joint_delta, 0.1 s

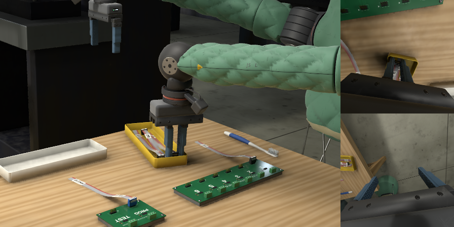R joints 116 63 -102 104 -76 98 -139, 729 -418 186, 0 0 -100, 0 -100 0, 110. L joints 100 29 -99 95 97 -84 138, 812 33 29, 0 0 -100, 96 -28 0, 17. Torso joints 461. Camera 1550 973 511, -58 -75 -31, -80 60 4

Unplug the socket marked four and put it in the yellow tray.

L496501498504496503503515
